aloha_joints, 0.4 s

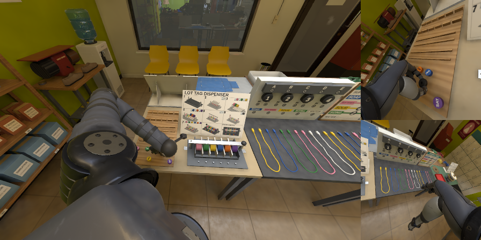R joints 110 54 -73 103 -99 95 -133, 532 -255 505, 0 0 -100, 100 0 0, 96, tips 15 -12 123, 21 106 124, 4 106 125, -13 107 122, -28 104 102. L joints 58 73 -110 133 33 -98 162, 275 385 53, 0 0 -100, -6 -100 0, 11, tips 15 -29 124, 15 -66 126, 6 -44 70, -10 -40 61, -21 -40 56. Torso joints 767. Base. Head 46 45. Camera 106 59 680, 49 50 -71, 72 -70 0
[1.011, 1.277, -1.915, 2.324, 0.570, -1.715, 2.824, 0.11, 0.015, -0.029, 0.124, 0.015, -0.066, 0.126, 0.006, -0.044, 0.070, -0.010, -0.040, 0.061, -0.021, -0.040, 0.056, 1.922, 0.950, -1.273, 1.798, -1.723, 1.663, -2.324, 1.00, 0.015, -0.012, 0.123, 0.021, 0.106, 0.124, 0.004, 0.106, 0.125, -0.013, 0.107, 0.122, -0.028, 0.104, 0.102, 0.767, 0.000, 0.000, 0.000, 0.802, 0.794]

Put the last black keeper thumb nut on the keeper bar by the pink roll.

[1.188, 1.130, -1.832, 2.264, 0.736, -1.807, 2.661, 0.00, 0.016, -0.037, 0.122, 0.016, -0.057, 0.123, 0.007, -0.044, 0.065, -0.010, -0.041, 0.058, -0.021, -0.040, 0.053, 1.922, 0.951, -1.273, 1.801, -1.724, 1.663, -2.323, 1.00, 0.015, -0.012, 0.123, 0.021, 0.106, 0.124, 0.004, 0.106, 0.125, -0.013, 0.107, 0.122, -0.028, 0.104, 0.102, 0.767, 0.000, 0.000, 0.000, 0.799, 0.794]
